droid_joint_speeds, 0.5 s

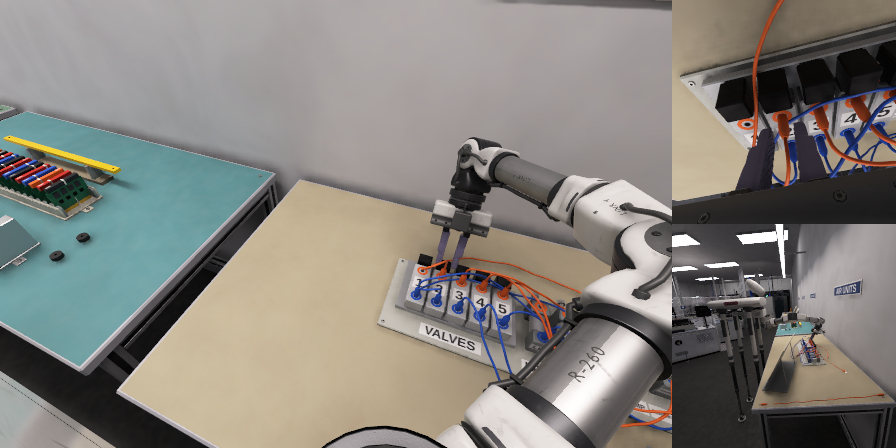R joints 39 106 -109 79 -54 100 34, 726 -24 87, -50 -1 -86, 1 -100 0, 21. Torso joints 656. Base. Camera 246 32 592, 67 29 -69, 39 -92 0

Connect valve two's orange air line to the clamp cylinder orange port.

[0.41, 0.23, 0.37, 0.15, -0.21, -0.29, 0.35, 0.81, 0.001, 0.000, 0.000, 0.000]
